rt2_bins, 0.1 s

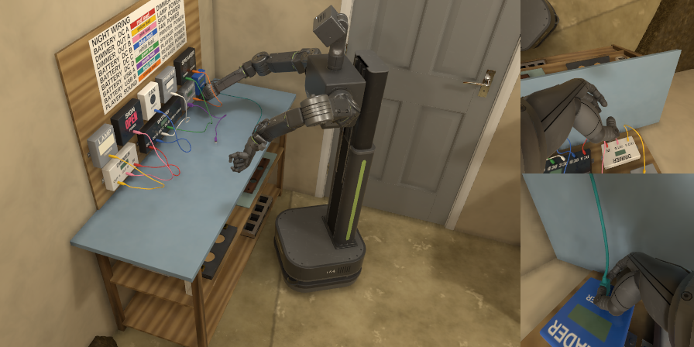R 533 -624 840, 27 -96 4, -16 -8 -98, 6, tips 19 26 90, 15 51 92, 6 38 52, -8 36 47, -19 35 43. L 524 248 993, 98 8 -18, 18 2 98, 12, tips 14 -22 91, 14 -57 91, 5 -36 62, -8 -34 56, -18 -33 50. Base. Camera 713 1648 2120, -17 -75 -64, -98 20 3

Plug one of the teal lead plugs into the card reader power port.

0 128 128 128 127 130 128 255 128 128 128 128 128 128 128 128 128 128 128 128 128 128 128 128 128 128 128 128 128 217 128 128 128 128 128 128 128 128 128 128 128 128 128 128 128 128 128 128
